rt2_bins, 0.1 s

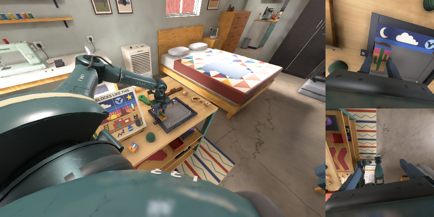R 356 -216 319, 0 0 -100, 0 -100 0, 110. L 459 372 49, 0 -1 -100, 97 -26 0, 39. Base. Head 39 44. Camera 93 52 564, 56 46 -69, 64 -77 0

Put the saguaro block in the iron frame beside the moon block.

0 128 128 128 128 128 128 0 128 129 125 128 128 128 189 128 128 128 128 128
